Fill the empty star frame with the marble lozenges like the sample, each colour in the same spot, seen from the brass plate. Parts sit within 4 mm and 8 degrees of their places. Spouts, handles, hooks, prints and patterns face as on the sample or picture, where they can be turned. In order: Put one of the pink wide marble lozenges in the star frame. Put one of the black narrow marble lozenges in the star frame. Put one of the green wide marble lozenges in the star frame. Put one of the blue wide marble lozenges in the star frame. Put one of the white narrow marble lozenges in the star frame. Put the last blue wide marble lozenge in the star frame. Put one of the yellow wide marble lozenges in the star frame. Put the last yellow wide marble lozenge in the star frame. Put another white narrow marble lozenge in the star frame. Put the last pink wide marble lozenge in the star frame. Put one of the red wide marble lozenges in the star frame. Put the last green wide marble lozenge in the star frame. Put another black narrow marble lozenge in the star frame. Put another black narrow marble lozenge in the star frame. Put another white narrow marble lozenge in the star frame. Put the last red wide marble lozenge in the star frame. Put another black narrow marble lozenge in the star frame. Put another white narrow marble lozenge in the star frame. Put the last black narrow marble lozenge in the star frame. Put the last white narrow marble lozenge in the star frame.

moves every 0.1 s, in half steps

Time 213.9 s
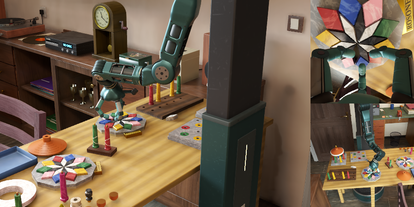C522 R457683676500600500453500412038t500472636i523514636m477513636e510619637

R567480519500492500500t500499500
R586488524500492500500
R595494529500492500500
R600498530500492500500
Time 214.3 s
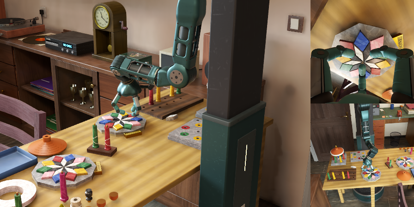C522 R476681681500600499458499409039t500472636i524514636m476514636e524621633

R600500530500490500500
R600500530501490498500
R600500530503492500500
R600502530503492500500
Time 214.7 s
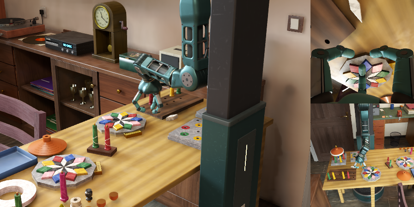C522 R497681688499600500464499407039t500472636i524514636m476514636e535621624

R598504529501490498500
R587508527501492498500
R573514524501492498500
R551520516
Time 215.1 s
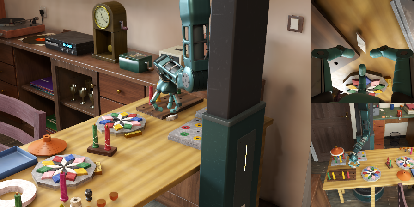C522 R515683693499600500470500405039t500472636i524514636m476514636e536620616

R531522510501496498500
R513514503
hold
R501502498
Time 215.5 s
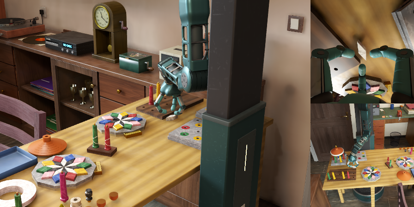C522 R517685694500600500471500404039t500472636i524514636m476514636e535620615

hold
Rt500503500i498499500m502499500
R500506503500498500500t500503499i498499499m502499499
R503514503500496500500t500504499i495497498m504497498
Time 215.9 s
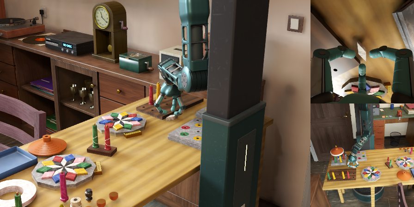C522 R518687694500600500472500404035t500474636i523513636m477513636e535620615

R502520501t500499500i499500500m501500500
R500522500t500501499i498499499m502499499
R499518502t500500501i501500501m500500501
R500512500t500501500i498499500m501499500
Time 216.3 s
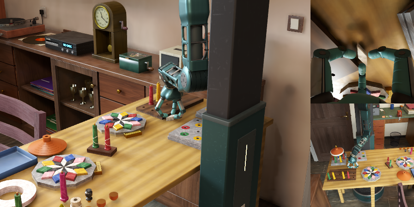C522 R518691694500600500473500404032t500475636i521512636m479512636e534620616

Rt500502500i496498499m504498499
R500502500t500500501i500500501m499500501
Rt500500501
hold
Rt500503500i498499500m502499500
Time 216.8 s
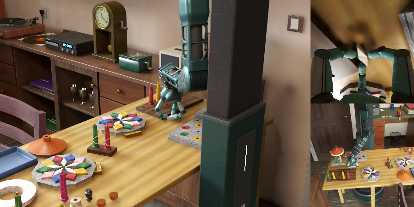C522 R518691694500600500473500404032t500476637i521512637m479512636e534620616

Rt500505500i496497500m504498500
Rt500505500
Rt500504500i496498500m504498500
Rt500501500i500500499m501500500
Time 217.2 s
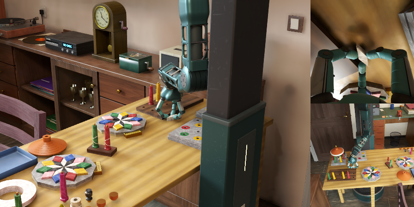C522 R518691694500600500473500404024t500480637i517510637m482510637e534620616

Rt500500498i497498498m502499498
Rt500502498i495497497m504498497
R500494500t500502498
R500484500m504498498
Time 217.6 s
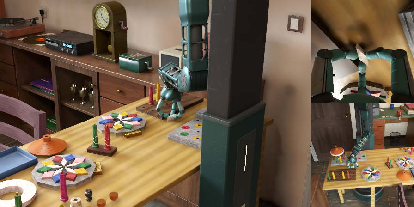C522 R518690694500600500473500404023t500480636i517510636m483510636e534620616

R496468499500504500500
R485456496500510500500
R456454490500520500500
R427458485500526500500
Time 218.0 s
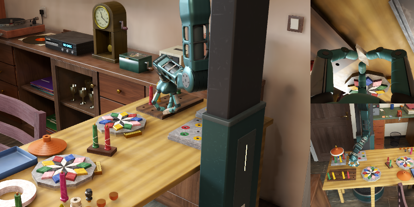C522 R511682693500600501463501407023t500480636i517510636m483510636e536620617

R410472483500528500500
R403486480499530502500
R400496480497530500500
R401498479497530500500
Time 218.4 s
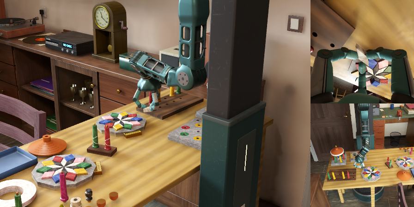C522 R491679688500600500444501417023t500480636i517510636m483510636e532622628

R401500479499530502500
R401500479499530502500
R403500480499530502500
R403502480499530502500
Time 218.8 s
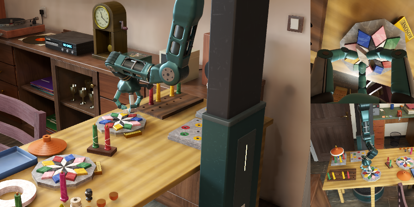C522 R470679684500600501427500432023t500480636i517510636m483510636e517620637

R411506482498526499500
R425510485498522499500
R448512488499518502500
R469514493499512502500
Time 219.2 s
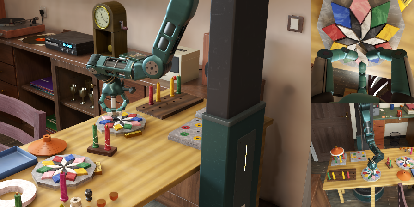C522 R456681680501600500417501444023t500480636i517510636m483510636e502616643

R487512497499506502500
R496508499
R500504500
Ri495496497
hold
Ri496496497
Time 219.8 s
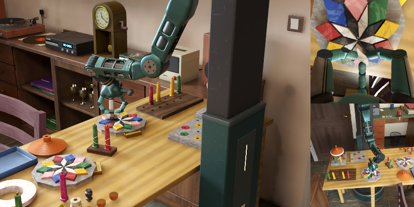C522 R455683680500600500416500445023t500480636i517510636m483510636e500615643

R500500500500502500500i496496497
R500500500500508500500i496496497
R497502500500516500500i496496497
R497504500500518500500i496496497
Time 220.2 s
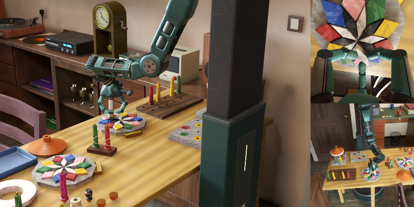C522 R455683680500600500413500450023t500480636i517510636m483510636e499614644

R497508500500516500500i496496497
R500512500500510500500i496496497
R500514500i496496497
R501514498i496496497
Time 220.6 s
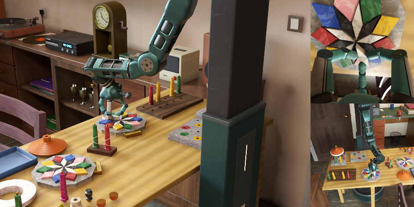C522 R454685680500600500410500457023t500480636i517510636m483510636e497614645

R498512499i496496497
Ri496496498
R500502500i496496498
Ri496496497
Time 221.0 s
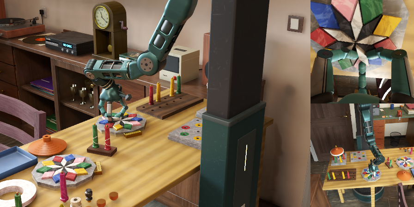C522 R454687680500600500410500457022t500480636i517510636m483510636e497613645

Ri495495497
Rt500502499i497497498m502498499
Rt500501500i499499500m501499500
Rt500499500i501500500m499500500
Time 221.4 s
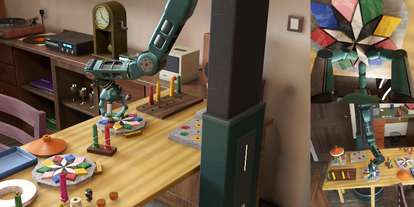C522 R454687680500600500410500457023t500480636i517510637m483510636e497613645

Rt500498500i501501500m499501500
Rt500497500i502501500m498501500
Rt500496500i503502500m496502500
hold
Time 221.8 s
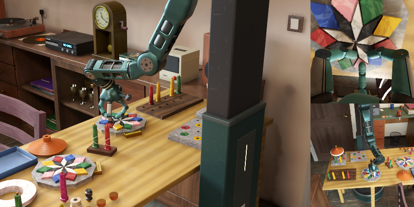C522 R454687680500600500410500457029t500477636i520511637m481511636e497613645

hold
hold
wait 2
R500488500500498500500t500495500i505503500m495503500
R502472501500494500500t500490503i510506504m491505504
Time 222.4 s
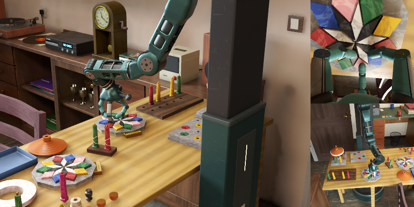C522 R454686680500600500410500457033t500475636i521512637m478513636e497614645

R503460505500486500500t500487508i512507508m488507508
R507452511500478500500t500491507
R513444516501474498500t500496504
R515440520501472498500
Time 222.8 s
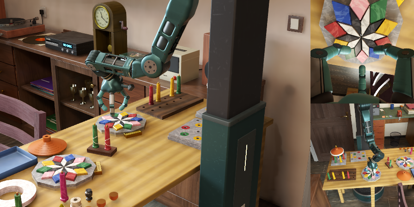C522 R456676682500600500417500444059t500462644i533519644m467519644e501615644

R516446521500474500500t500499501
R514454521500476500500t500499500
R510466516500482500500t500500499
R507476511500488500500t500499500
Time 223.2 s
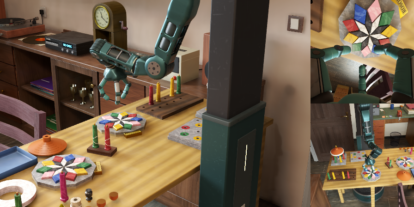C522 R459666687500600500428500431060t500462644i533519644m467519644e504617643

R503488505500494500500t500500501
hold
hold
hold
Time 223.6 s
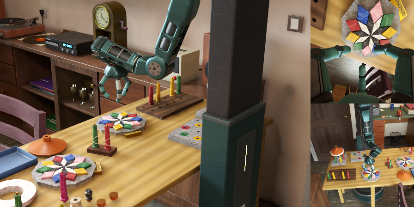C522 R459664687500600500430500429060t500462645i533519644m467519644e504617643

hold
hold
hold
hold
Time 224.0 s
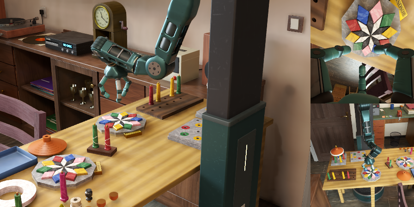C522 R459664687500600500430500429060t500462645i533519644m467519644e504617643

hold
hold
hold
hold
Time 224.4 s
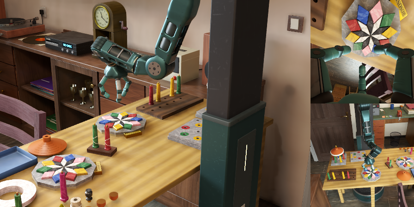C522 R459664687500600500430500429060t500462645i533519644m467519644e504617643

done
